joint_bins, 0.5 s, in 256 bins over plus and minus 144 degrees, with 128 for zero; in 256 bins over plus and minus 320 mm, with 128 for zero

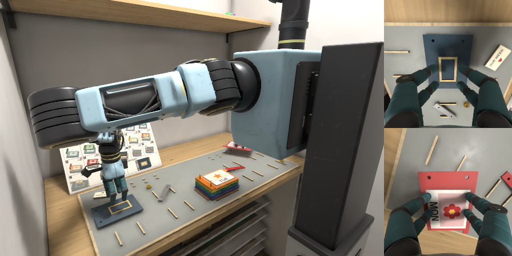R joints 67 61 -87 87 -96 72 87, 480 -339 76, -3 7 -100, -49 87 7, 61, tips 19 -38 131, 19 39 131, -19 39 131, -19 -38 131. L joints 63 78 -88 106 -103 68 31, 404 378 74, 0 0 -100, 100 0 0, 36, tips 18 26 131, 19 -26 131, -19 -26 131, -19 26 131. Torso joints 746. Base. Camera -256 520 501, 78 -55 -29, -58 -81 -1

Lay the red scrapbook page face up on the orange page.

130 124 124 141 123 131 97 105 128 128 128 128 128 128 128 128 128 128 128 128 128 128 128 128 128 128 128 83 128 128 128 128 128 128 128 128 128 128 128 128 128 128 128 128
